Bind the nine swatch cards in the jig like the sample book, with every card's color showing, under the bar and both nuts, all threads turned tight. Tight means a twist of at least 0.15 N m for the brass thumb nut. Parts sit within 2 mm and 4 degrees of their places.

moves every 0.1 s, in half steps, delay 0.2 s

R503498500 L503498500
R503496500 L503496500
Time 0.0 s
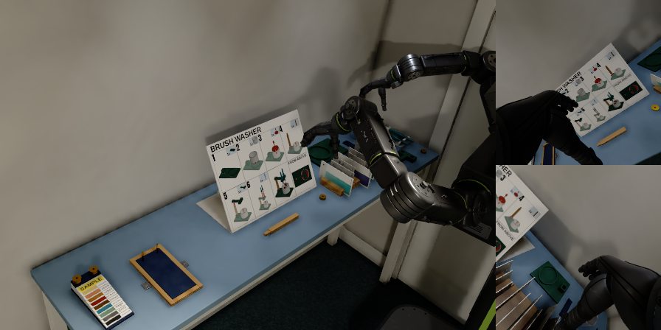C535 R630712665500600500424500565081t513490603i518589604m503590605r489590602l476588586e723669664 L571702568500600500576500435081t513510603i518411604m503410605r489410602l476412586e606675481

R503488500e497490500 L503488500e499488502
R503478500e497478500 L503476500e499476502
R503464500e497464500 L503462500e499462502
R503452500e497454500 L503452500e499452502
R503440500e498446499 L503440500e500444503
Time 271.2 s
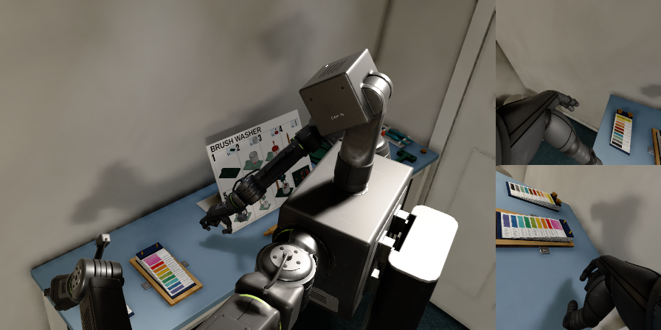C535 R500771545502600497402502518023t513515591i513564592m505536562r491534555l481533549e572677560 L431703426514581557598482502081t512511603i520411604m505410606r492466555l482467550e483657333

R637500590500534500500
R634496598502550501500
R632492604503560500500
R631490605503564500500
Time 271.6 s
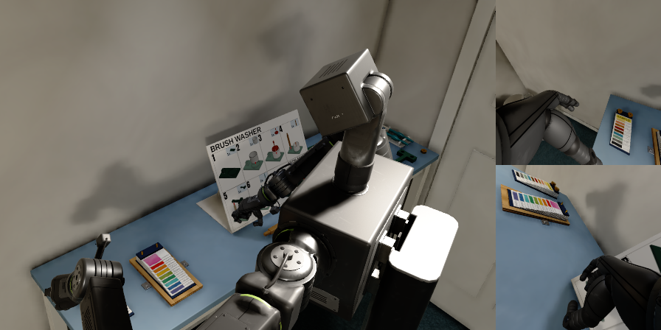C535 R523772559502600497403503525023t513515591i513564592m505536562r491534555l481533549e593673561 L431703426514581557598482502081t512511603i520411604m505410606r492466555l482467550e483657333

R630490607503564500500
R628490606503564500500
R629490604503564500500
R629488604503564500500
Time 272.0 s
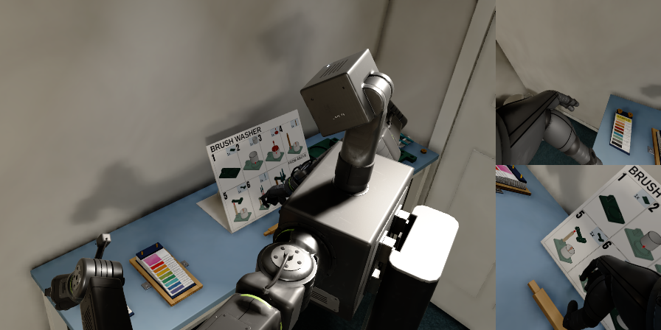C535 R545771577501600498419502558023t513515591i513564592m505536562r491534555l481533549e608668558 L431703426514581557598482502081t512511603i520411604m505410606r492466555l482467550e482657333

R629488604503564500500
R629490604503564500500
R627492600503562500500
R616500592503556500500
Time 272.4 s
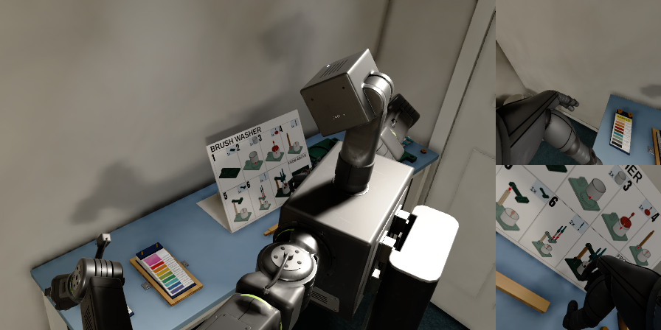C535 R567769595500600498446502584023t513515591i513564592m505536562r491534555l481533549e615663555 L431703426514581557598482502081t512511603i520411604m505410606r492466555l482467550e482657333

R599510579503550500500
R573522557501536498500
R548530536501524498500
R525532516501512498500
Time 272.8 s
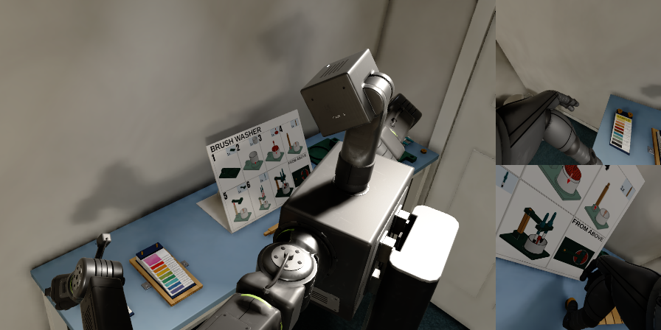C535 R584769609500600499472501596023t513515591i513564592m505536562r491534555l481533549e616663555 L431703426514581557598482502081t512511603i520411604m505410606r492466555l482467550e482657333

R511526506
R503516500
hold
hold
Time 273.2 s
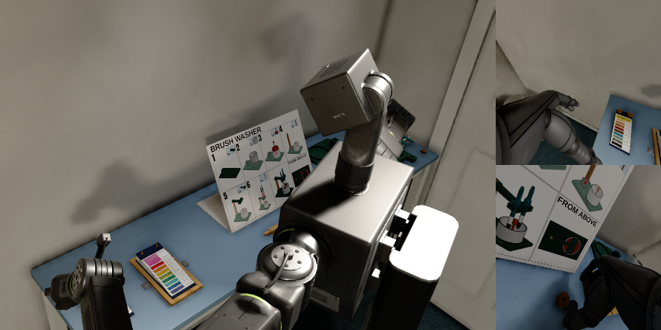C535 R590775614500600499483501599023t513515591i513564592m505536562r491534555l481533549e613667556 L431703426514581557598482502081t512511603i520411604m505410606r492466555l482467550e482657333

hold
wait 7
R500498497
hold
hold
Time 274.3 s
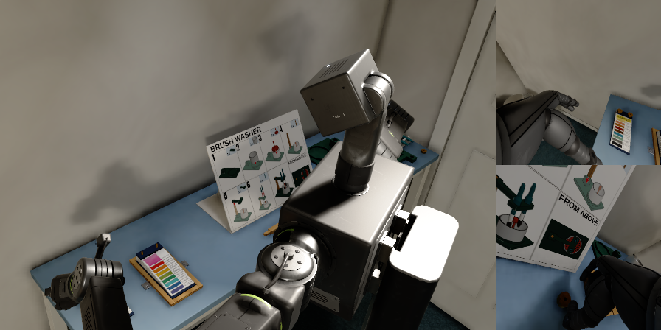C535 R590775614500600500483500599023t513515591i513564592m505536562r491534555l481533549e612668556 L431703426514581557598482502081t512511603i520411604m505410606r492466555l482467550e482657333

hold
R502504497
R504512495
R504522495
R505532494
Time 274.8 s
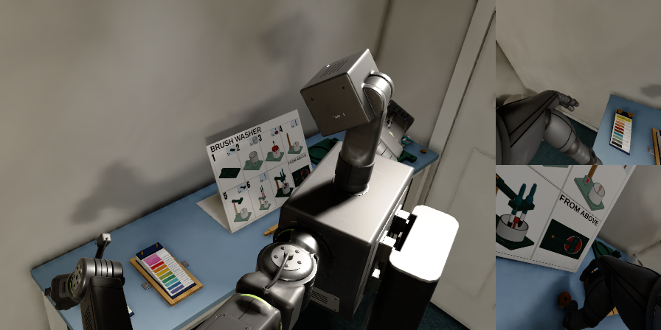C535 R590775614500600500483500599023t513515591i513564592m505536562r491534555l481533549e612668556 L431703426514581557598482502081t512511603i520411604m505410606r492466555l482467550e482657333

R504538495
R504540495
R502536497
R502528497
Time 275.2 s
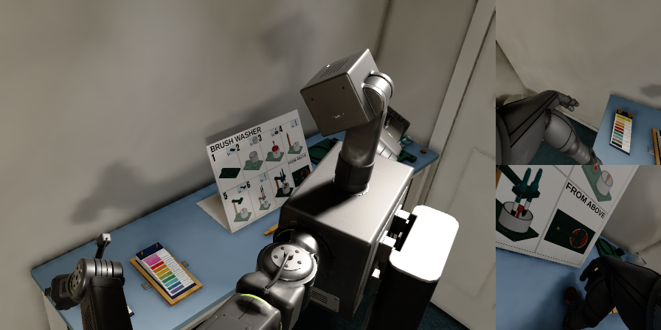C535 R590781613500600500483500599023t513515591i513564592m505536562r491534555l481533549e610672556 L431703426514581557598482502081t512511603i520411604m505410606r492466555l482467550e482657333

R502520497
R501510498
R501504498
hold
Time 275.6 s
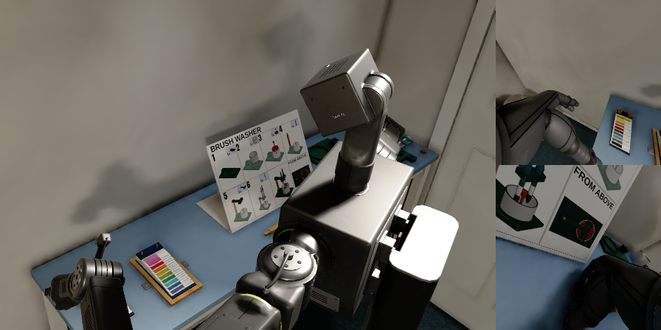C535 R590786613500600500483500599023t513515591i513564592m505536562r491534555l481533549e609678555 L431703426514581557598482502081t512511603i520411604m505410606r492466555l482467550e482657333

hold
Rt500503500i500497500l501499501
Rt501505500i501495500
Ri501495500r500499500
Ri501495500
